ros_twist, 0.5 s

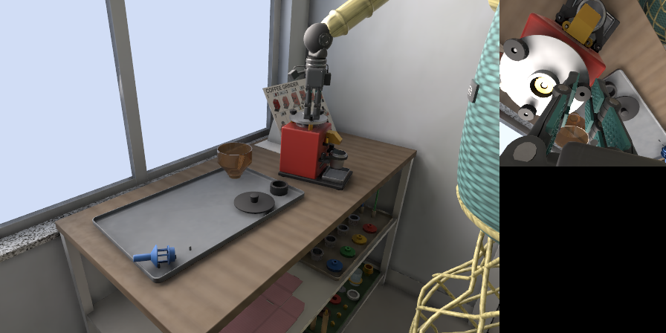R 562 -440 1030, 0 0 -100, -25 97 0, 21. Base. Camera 301 628 1327, 38 -83 -42, -91 -42 1

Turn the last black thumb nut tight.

twist: {linear: {x: 0.000, y: 0.001, z: 0.000}, angular: {x: -0.01, y: -0.01, z: -1.93}}
gripper: {position: 0.012}
cmd_vel: {linear: {x: 0.000, y: 0.000}, angular: {z: 0.000}}
